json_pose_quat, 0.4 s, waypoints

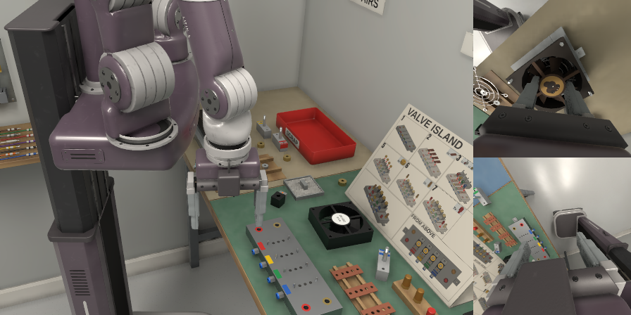R 217 -343 300, 0 0 -100, -100 -6 0, 94. L 186 408 94, 1 0 -100, 43 90 1, 51. Base. Camera 216 -926 799, 2 84 -55, 100 -1 2
{"right": {"position": [0.217, -0.343, 0.300], "rotation": [0.001, -0.730, 0.684, -0.003], "gripper": 0.094}, "left": {"position": [0.186, 0.408, 0.094], "rotation": [0.003, 0.220, 0.976, 0.002], "gripper": 0.051}, "base": [0.000, 0.000, 0.000]}

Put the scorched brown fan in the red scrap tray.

{"left": {"position": [0.188, 0.409, 0.150], "gripper": 0.041}}
